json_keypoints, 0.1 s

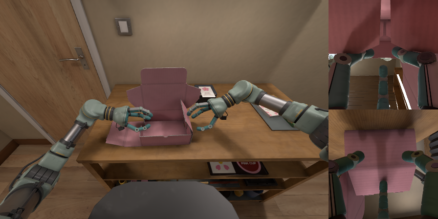R 521 -147 87, -12 81 -57, -86 19 46, 76, tips 0 -46 146, 40 23 146, -39 23 146. L 509 67 99, 2 -96 -27, 86 15 -48, 38, tips 0 27 146, 21 -16 146, -25 -14 147. Base. Head -1 42. Camera 106 -2 525, 74 -1 -67, -1 -100 0
{"right": {"points": [536.1, -245.2, 155.4, 562.8, -156.7, 65.0, 479.9, -138.2, 109.6], "thumb": [0.0, -46.2, 146.2], "index": [39.7, 23.0, 146.3], "middle": [-39.4, 23.3, 146.2]}, "left": {"points": [506.8, 183.1, 130.8, 534.4, 71.8, 84.8, 483.9, 63.0, 112.9], "thumb": [0.0, 26.7, 146.0], "index": [20.6, -15.9, 146.3], "middle": [-25.0, -14.3, 146.9]}, "base": [0.0, 0.0, 0.000], "head": [-0.010, 0.733]}

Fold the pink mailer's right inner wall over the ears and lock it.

{"right": {"points": [524.1, -216.3, 156.4, 562.7, -138.8, 60.2, 477.4, -111.0, 97.4], "thumb": [0.0, -46.4, 146.3], "index": [40.1, 23.1, 146.3], "middle": [-41.0, 23.1, 147.2]}, "left": {"points": [508.2, 183.2, 118.9, 541.4, 72.5, 70.7, 479.9, 62.1, 105.3], "thumb": [0.0, 35.3, 147.7], "index": [36.6, -8.9, 147.3], "middle": [-24.9, -14.2, 146.9]}, "head": [-0.013, 0.731]}
